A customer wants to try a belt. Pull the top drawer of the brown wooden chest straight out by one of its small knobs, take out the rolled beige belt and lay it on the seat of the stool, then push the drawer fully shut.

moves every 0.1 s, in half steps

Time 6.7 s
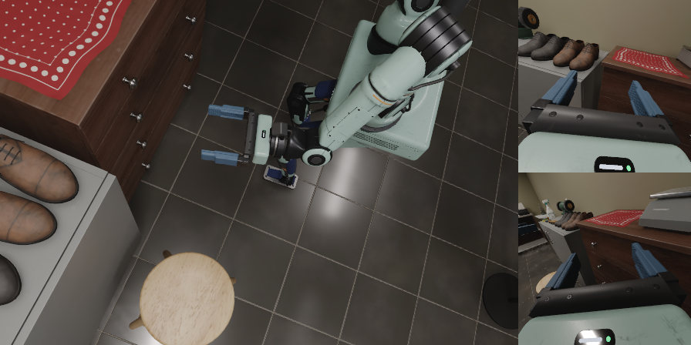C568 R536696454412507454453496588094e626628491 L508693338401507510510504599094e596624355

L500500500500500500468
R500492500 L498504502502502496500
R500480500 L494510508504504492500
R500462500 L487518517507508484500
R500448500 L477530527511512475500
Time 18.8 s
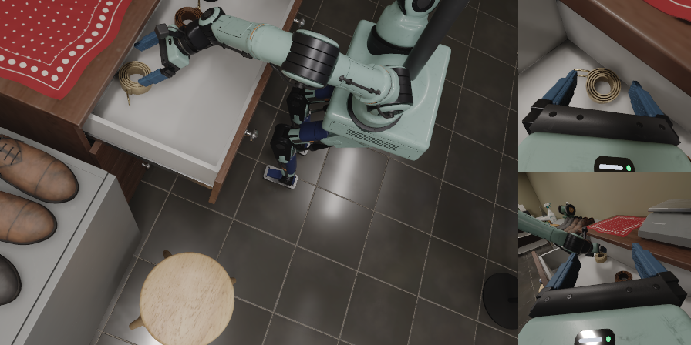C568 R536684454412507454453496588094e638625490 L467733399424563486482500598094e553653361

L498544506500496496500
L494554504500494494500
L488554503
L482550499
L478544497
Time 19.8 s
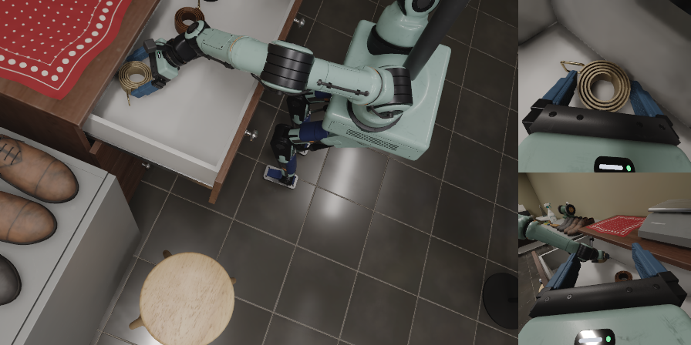C568 R536684454412507454453496588094e638625490 L461749399426565484479501598094e545665364

L496504498
hold
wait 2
L500500500502500500460
L502500500502500500460
L502500500500500500490
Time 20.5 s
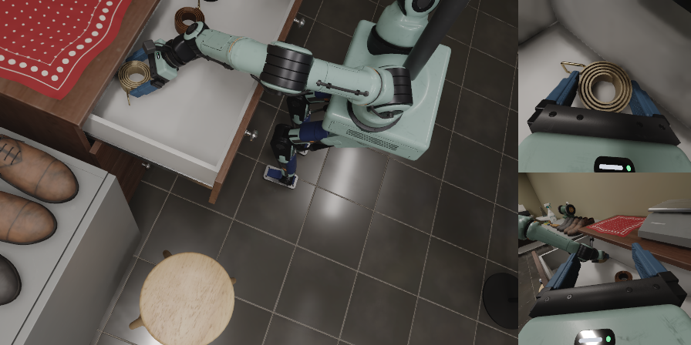C568 R536684454412507454453496588094e638625490 L461749398426565484479500598087e545666364

L502500500500500500490
L502498500500500500490
L510488496
L524476489
L541456480
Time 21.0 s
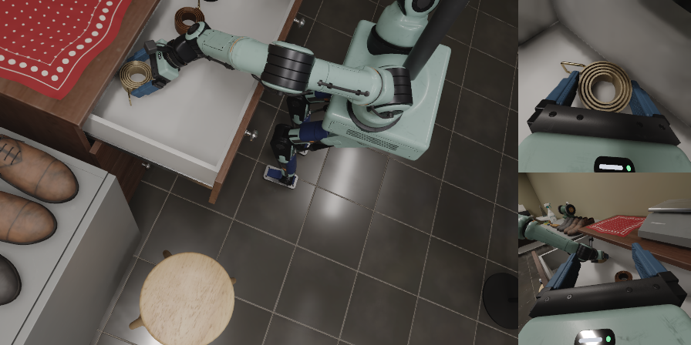C568 R536684454412507454453496588094e638625490 L462748398426565484479500598088e546664363

L557440471
L562428463
L564422455500498500500
L558418443
L551412432500496498500
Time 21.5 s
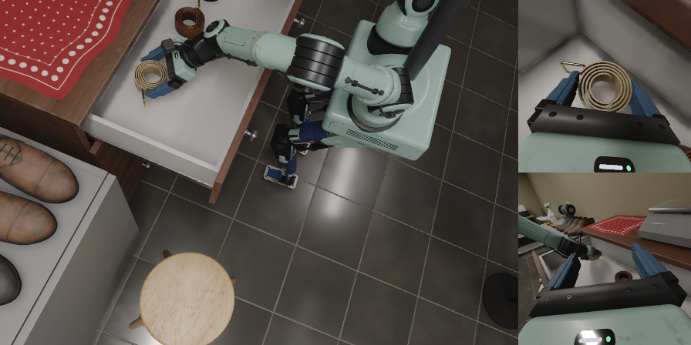C568 R536684454412507454453496588094e638625490 L473735391426565484479500598088e556650358

L542404416
L536400404500496500500
L531402394500496500500
L531410386500496500500
L528422377
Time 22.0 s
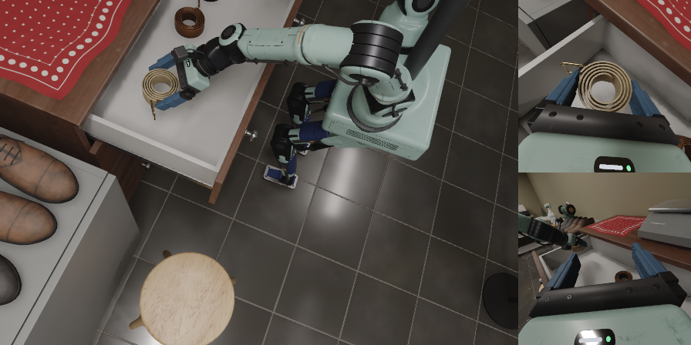C568 R536684454412507454453496588094e638625490 L480717373427566483477500597088e576633355

L528434369
L524450363
L524466359
L521480355
L519488351
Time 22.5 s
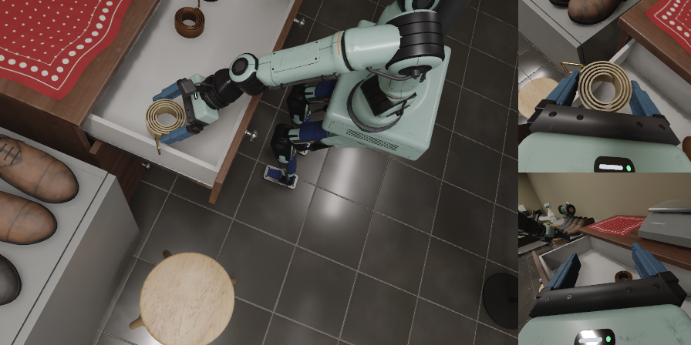C568 R536684454412507454453496588094e638625490 L485708347427566482476500597088e589626355

L519494351
L519496351
L519496351
L519498351
L519498351
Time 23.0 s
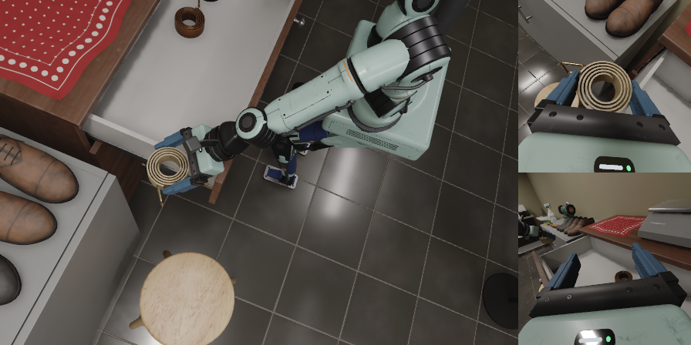C568 R536684454412507454453496588094e638625490 L488707318427566482476500597088e589627352

L519498351
L519502351
L521508351
L523522355
L526540361498498502500
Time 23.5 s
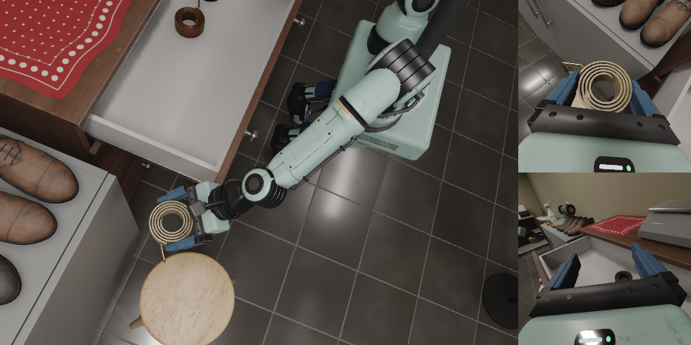C568 R536684454412507454453496588094e638625490 L491708292427566482476500597088e584634343

L528564375
L529588393498496502500
L530610417498494500500e483566429
L529626439
L528636463500492500500
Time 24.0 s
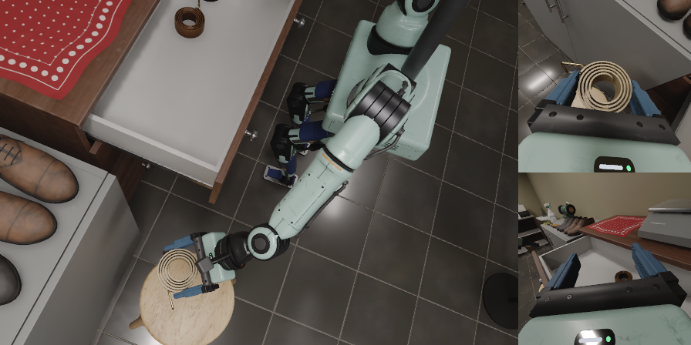C568 R536684454412507454453496588094e638625490 L497725269427565480474500597088e579646330

L529644481
L528646493500492500500
L528648499500492500500
L526646501
L526648503500494500500
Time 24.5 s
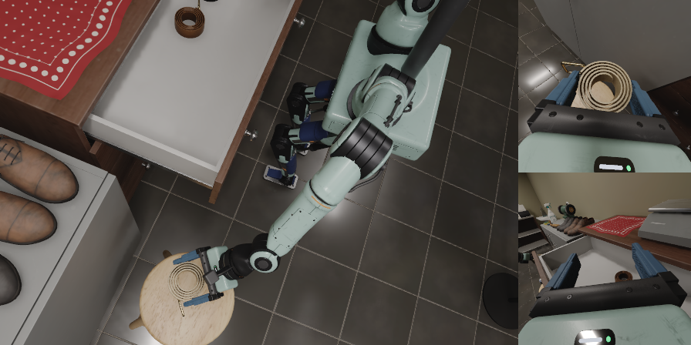C568 R536684454412507454453496588094e638625490 L502753266428565477469500595088e577660319

L526646503500494500500
L526646503498492500500
L526646503498492500500
L526646501498492500500
L526648501500494500500
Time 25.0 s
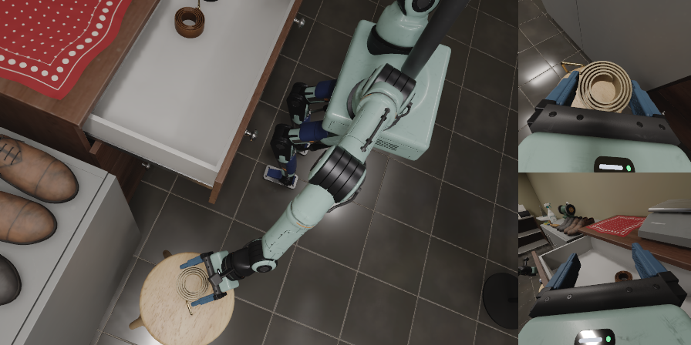C568 R536684454412507454453496588094e638625490 L507782267429565473465500594088e572679313

L524646501500494500500
L526640501500494500500
L524630503500494500500
L520608503500494500500
L514580503
